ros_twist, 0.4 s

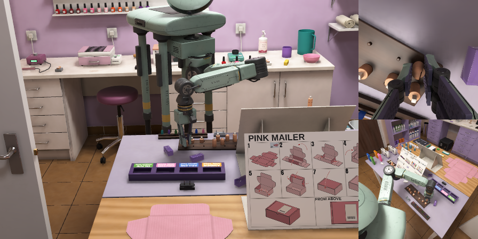R 531 -277 39, 0 0 -100, -9 -100 0, 16. Base. Camera 1973 -1147 830, -80 47 -38, 52 86 -4

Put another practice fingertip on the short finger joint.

twist: {linear: {x: 0.038, y: 0.064, z: 0.156}, angular: {x: 0.00, y: 0.00, z: -0.40}}
gripper: {position: 0.000}
cmd_vel: {linear: {x: 0.000, y: 0.000}, angular: {z: 0.000}}
